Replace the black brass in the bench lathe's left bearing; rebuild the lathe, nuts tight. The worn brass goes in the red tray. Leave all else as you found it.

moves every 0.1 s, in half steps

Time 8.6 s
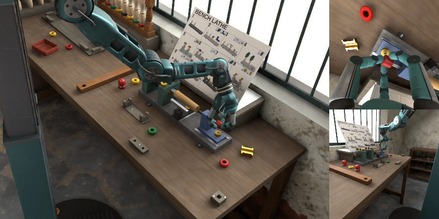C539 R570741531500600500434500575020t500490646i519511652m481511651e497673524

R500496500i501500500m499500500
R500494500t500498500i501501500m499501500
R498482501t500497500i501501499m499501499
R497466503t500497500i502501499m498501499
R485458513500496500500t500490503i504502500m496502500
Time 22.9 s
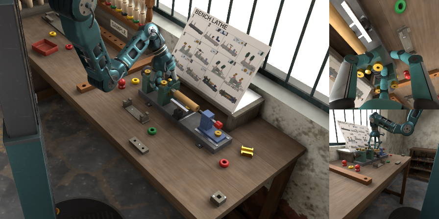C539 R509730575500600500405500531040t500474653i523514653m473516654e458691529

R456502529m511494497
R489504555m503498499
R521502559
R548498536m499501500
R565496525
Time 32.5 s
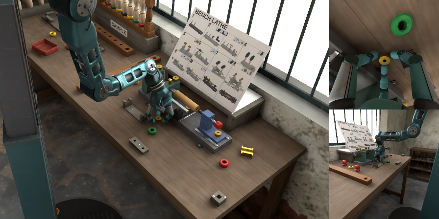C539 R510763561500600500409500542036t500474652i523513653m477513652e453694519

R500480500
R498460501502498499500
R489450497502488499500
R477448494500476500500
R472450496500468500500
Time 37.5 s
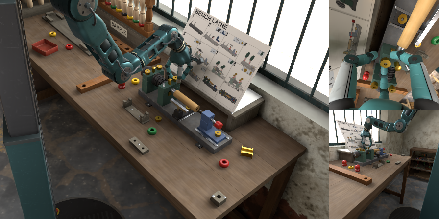C539 R529732594500600500414500448038t500474652i522513652m474515654e468686535

R480496547
R514500550
R539504537
R556502501i489494497
R555500466i483490496
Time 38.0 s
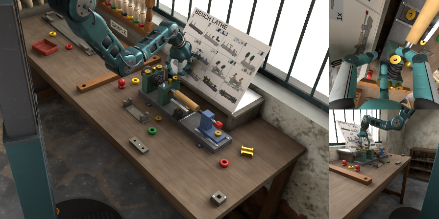C539 R531731600500600499415500448042t500474652i530517654m477513653e473682541

R523500448
R485498454i498499500
R454498476
R434504487i502501501
R450498514i502501500m505497498
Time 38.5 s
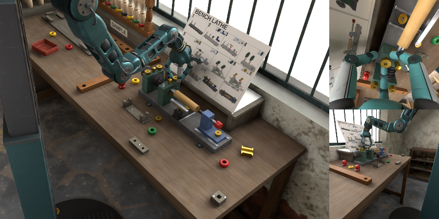C539 R529732594500600500414500448037t500474652i521512652m474515654e468686535

R481496545m502499499
R514500550
R539502537
R556502501i490494498
R555500466i484491496
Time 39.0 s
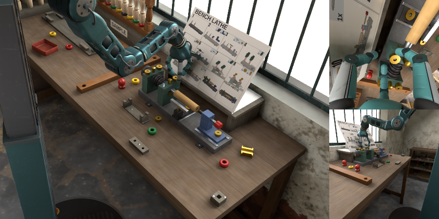C539 R531731600500600499415500448041t500474652i530517654m478513652e473682541

R521500448
R485498454i498499499
R456500475i501501501
R434504487
R448498515
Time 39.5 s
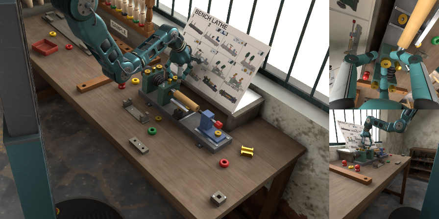C539 R527732594500600500414500448037t500474652i522513652m475514653e468686535

R480496545
R516500549
R539502537
R556502501i490494497
R555500466i484491496
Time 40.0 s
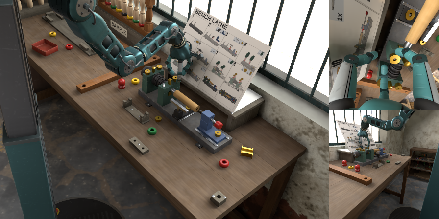C539 R529731600500600499415500448045t500474652i534520655m477513652e473682541

R523500448i489494497
R485498454i498499500
R454500476i501501501
R434504486
R450498514
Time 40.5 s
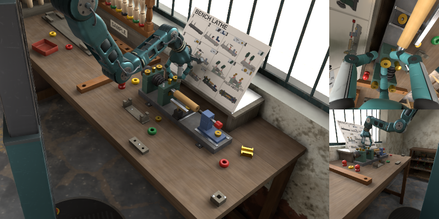C539 R527732593500600500414500448036t500474652i522513652m476514653e468686535

R480496547
R514500550
R538502537
R548502507i490494497
R540502480i484491496
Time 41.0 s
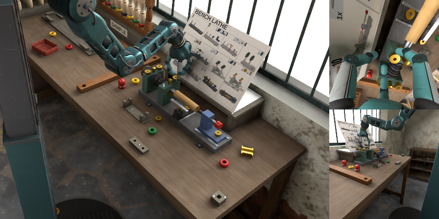C539 R530731600500600499415500448043t500474652i532518655m477513652e472682541

R522500475i486492495
Ri496498499
Ri501501500
Ri503502501
R501502498i503501501
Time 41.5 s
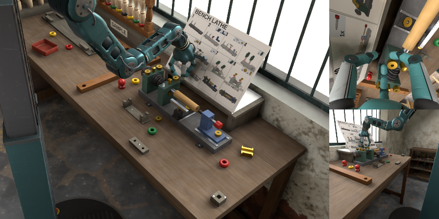C539 R532731597500600500415500448035t500474652i521512651m477513652e473682540

R498502478
R490500459
R467500470
R447504488
R459500524m508496498
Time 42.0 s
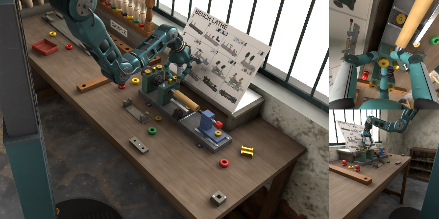C539 R526731593500600500415500448037t500474652i523513652m475514653e468686535

R484500552m503498499
R515502552m501500500
R537502535
R554500499i488493497
R554498464i483490496
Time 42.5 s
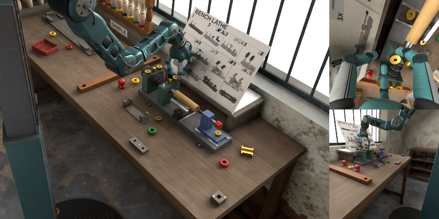C539 R531731600500600499415500448041t500474652i530517654m478513652e473682541

R523500448i488493497
R485498454i498499500
R454500476i502501501
R434504486
R447498513
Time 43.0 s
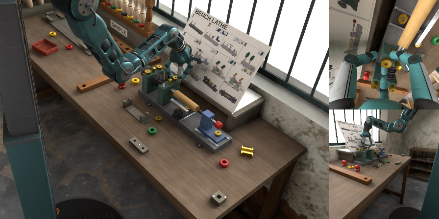C539 R527732594500600500414500448036t500474652i522513652m476514653e468686535

R480496545
R516502549
R541504536
R557502503i490494498
R553500466i484491496
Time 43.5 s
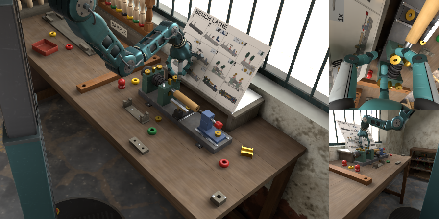C539 R531731600500600499415500448041t500474652i530517654m477513652e473682541

R523500448
R484496452i498499499
R455498473i502501500
R434504486i502501501
R451498516
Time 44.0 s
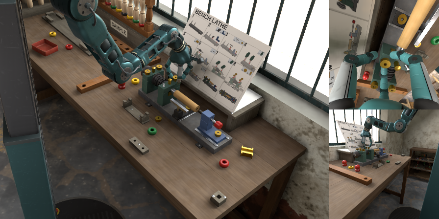C539 R527731593500600500414500448037t500474652i522513652m475514653e468686535

R480496547
R515500552
R539504537i498499499
R556502501i490494497
R555500466i484491496
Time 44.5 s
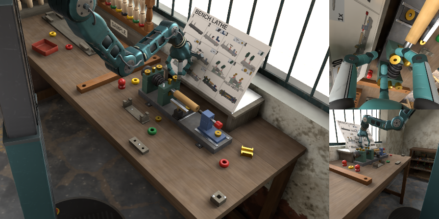C539 R531731600500600499415500448041t500474652i530517654m477513652e473682541

R523500448i489494497
R484498452i498499500
R453498474
R434504486i502501501
R450498514
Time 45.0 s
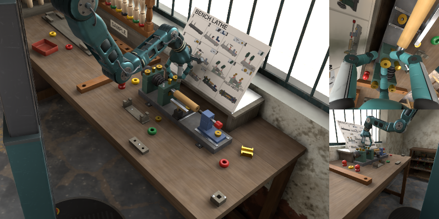C539 R529731594500600500414500448038t500474652i521512652m474515653e468686535

R480496545i501501500
R514500550
R539504537
R556502501i491495498
R555500466i484491496
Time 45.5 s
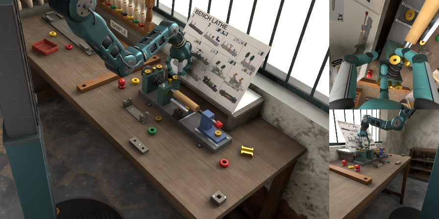C539 R529731600500600499415500448045t500474652i534520655m477513652e473682541

R523500448
R485498454i498499499
R453498474i501501501
R434502486
R451498516
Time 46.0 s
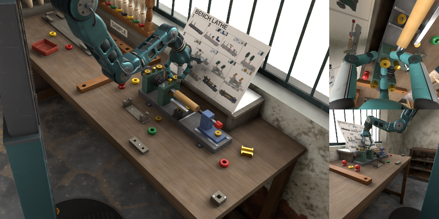C539 R527731593500600500414500448037t500474652i522513652m475514653e468686535

R482498547
R517500551
R539502537
R556502501i490494497
R555500466i484491496
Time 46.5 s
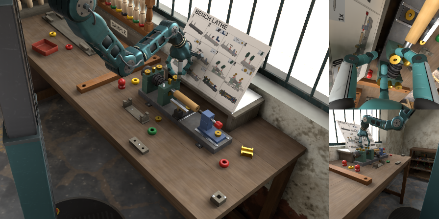C539 R529731600500600499415500448045t500474652i534520655m477513652e473682541

R523500448i489494497
R484498452i498499499
R453498474i501501500
R434504486i503501501
R447498513
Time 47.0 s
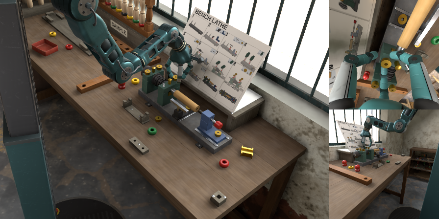C539 R529731594500600500414500448037t500474652i521512652m474515653e468686535

R480494545
R514500550
R538504537
R548502507i490494498
R540500480i484491496
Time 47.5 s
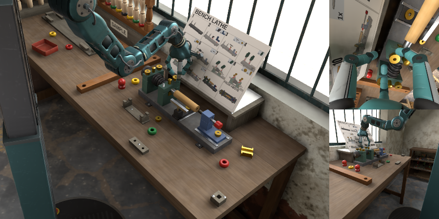C539 R529730600500600499415500448045t500474652i535520655m477513652e472682541

R522500475i486492496
Ri497498499
Ri501501500
Ri503502501
hold
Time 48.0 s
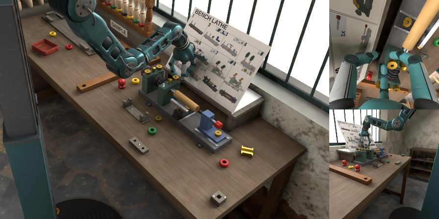C539 R532730597500600500415500448035t500474652i521512652m477513652e473682540

hold
hold
R501500498
hold
hold
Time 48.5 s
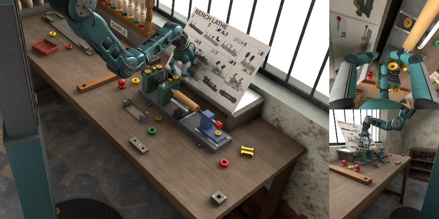C539 R533731597500600500415500448036t500474652i522513652m477513652e473682540

R501500502
hold
R499500488
R494500464
R479500464
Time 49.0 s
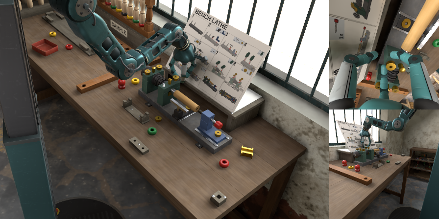C539 R533730595501600501415501448038t500474652i522513652m474515653e472684538

R454504478
R451502503m508496498
R470500540m506497498
R498500552m501499499
R526500547
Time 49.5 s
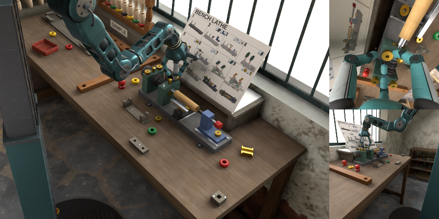C539 R525730598500600499415500448040t500474652i530517654m478513652e469684539

R545502519m499501500
R559502479i485491497m499500501
R541502455i484491496
R506498448i494497498
R467498466i500500499
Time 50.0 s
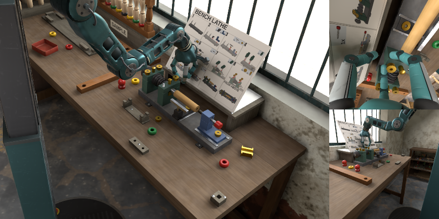C539 R534730595501600501415501448035t500474652i520512652m476514653e473684538

R441502481i503501501
R437502497m504498498
R466496535m505497498
R500498552m501499499
R530502546
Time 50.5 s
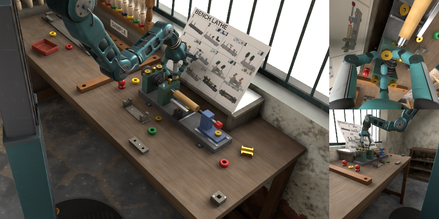C539 R524730598500600500415500448040t500474652i529517654m478513652e469684539

R549502519
R557502482i486492496
R536502452i486492496
R501496446i496498499
R476496465500502500500i500500501
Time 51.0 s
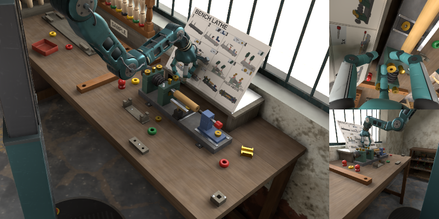C539 R534730594501600501415502448033t500474652i520512651m478513652e473684537

R465504485496508501500i502501501m499501501
R458506491495512504500i502501501
R464500491498512501500
R481496499500510500500
R493500504
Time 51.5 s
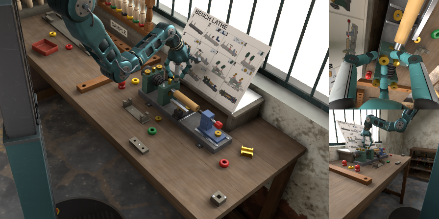C539 R526730593501600500410501457036t500474652i522513653m476514653e469685537

hold
hold
hold
hold
hold
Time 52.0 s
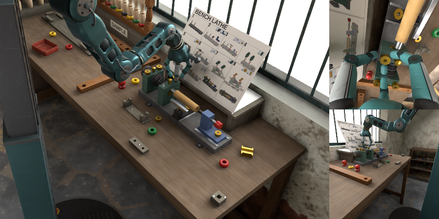C539 R527730594500600500410500457036t500474652i522513653m477514653e469685537

R499498496
R497500497
R498500499
hold
hold
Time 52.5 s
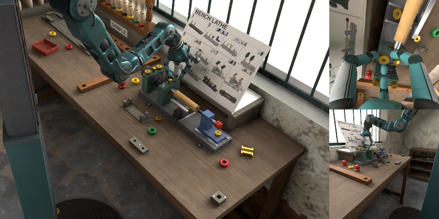C539 R526730594500600500410500457036t500474652i522513653m477513653e468686537

hold
R500500500500498500500t500504500i496498500m505497500
R500502500500494500500i495497500
R500504500500492500500t500504500m505497500
R502502499500492500500t500504500i495497499m505497499
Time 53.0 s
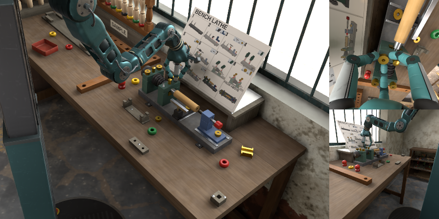C539 R526730594500600500411500454027t500478652i519511653m481511653e468686536

R500500500500490500500t500504501i495497500m505497500
R500498500500490500500t500505500m501499500
R500496500500492500500t500503499i496498498m505497498
R500494500t500513493i484491490m518490490
R499492498t500522487i473485480m529483480
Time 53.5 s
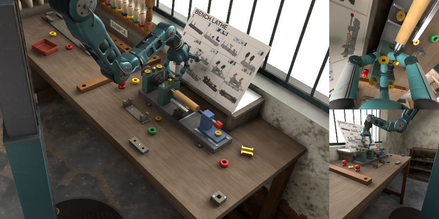C539 R526729594500600500415500447022t500480653i516509652m483510653e468686536

R500490500t500518490i478487485m524486484
R500490500
R500488500i479488487
R500490500m523487485
hold
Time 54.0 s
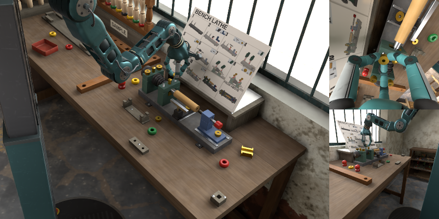C539 R526727594500600500415500447020t500481652i515509652m484509652e469686536

hold
hold
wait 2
R502502501
hold
hold
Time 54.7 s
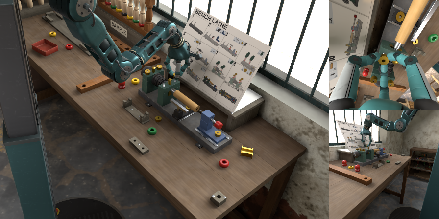C539 R527727594500600500415500447020t500481652i515509652m484509652e469685537

R500496500
R499484496501500498500
R497472490505502495500
R493478475511506488500
R489492455520510482500
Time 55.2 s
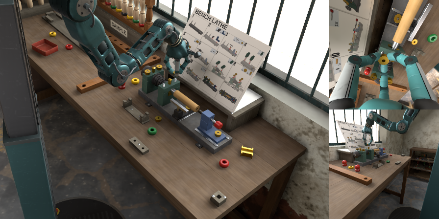C539 R526723592505600504414506449020t500481652i515509652m484509652e466688533

R485506440523514479500t500519490i477487485m524486484
R482516430521516479500t500520489i476486484m526485482
R482532422515518485500t500522487i473485481m529483479
R482550416507520494500t500525486i471483478m531482477
R482562414502520499500t500524486
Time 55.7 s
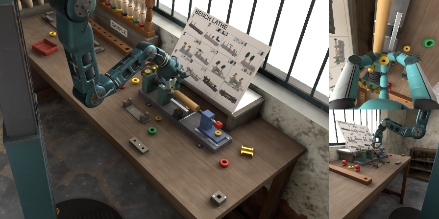C539 R522730572521596517410526466020t500482651i515509651m484509652e448695512

R483566418499520504500
R485570425494518510500
R487574431488516518500
R491574440484514523500
R493572452482512526500
